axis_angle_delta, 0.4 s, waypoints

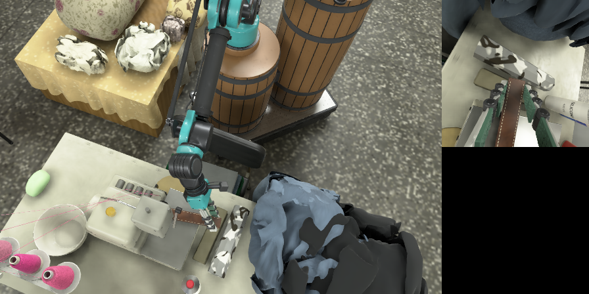R 672 717 99, -12 52 -84, 55 74 38, 33. Camera 789 942 1223, -20 -37 -91, -91 41 3

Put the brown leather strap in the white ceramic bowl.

position: -1.6 -1.8 5.2; rotation: 0.60 0.40 -0.69 8.0; gripper: 0.0
